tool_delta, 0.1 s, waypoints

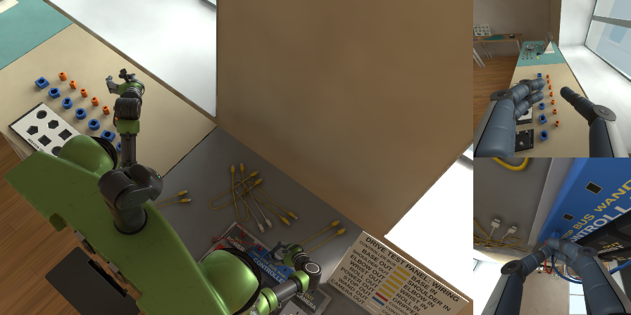R 219 1688 567, -59 75 29, -25 17 -95, 0, tips 0 -4 143, 12 0 144, -12 9 146. L -394 1252 1088, -61 35 71, 77 8 63, 24, tips 0 21 145, 12 -19 146, -12 -20 147. Base. Camera 1762, 4 86 52, 100 -4 0

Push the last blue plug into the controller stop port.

R499500501500500500501t500522486i500482490m500478489 L500501501500500500499 B500500500
